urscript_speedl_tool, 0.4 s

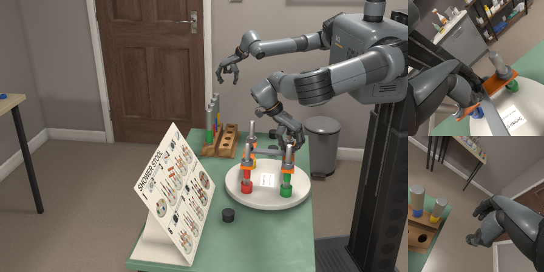R 95 682 1869, 0 100 1, -93 0 38, 49, tips 17 14 124, 26 79 124, 6 80 125, -13 41 67. L 284 739 1324, -1 100 0, -96 0 29, 21, tips 17 -28 123, 25 -65 124, 6 -67 124, -13 -41 59. Base. Camera 916, -1 46 89, 100 3 0

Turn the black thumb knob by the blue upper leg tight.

speedl(in_tool([0.000, 0.000, 0.000, 0.00, 0.00, 0.00]), a=5) # right
rq_move(125) # right
set_thumb([0.000, 0.000, 0.000]) # right
set_index([0.000, 0.000, 0.000]) # right
set_middle([0.000, 0.000, 0.000]) # right
set_ring([0.000, 0.000, 0.000]) # right
speedl(in_tool([-0.004, 0.005, 0.001, -0.01, -0.02, 1.95]), a=5) # left
rq_move(239) # left
set_thumb([-0.003, 0.013, 0.010]) # left
set_index([0.000, -0.008, 0.002]) # left
set_middle([0.000, -0.005, 0.005]) # left
set_ring([0.000, -0.002, -0.002]) # left
set_base([0.000, 0.000, 0.000])
